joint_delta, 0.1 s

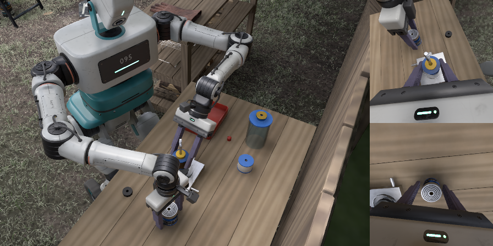R joints 96 22 -100 61 -81 86 -149, 589 -171 817, 0 0 -100, 13 -99 0, 76. L joints 89 29 -83 100 94 -62 -6, 486 -42 887, 14 -56 -82, -97 -24 0, 53. Torso joints 243. Base. Camera 1009 -464 1819, -51 43 -74, 65 76 0

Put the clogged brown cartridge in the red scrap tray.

R500500500500500500500500 L521496518493522475501497 B500500500
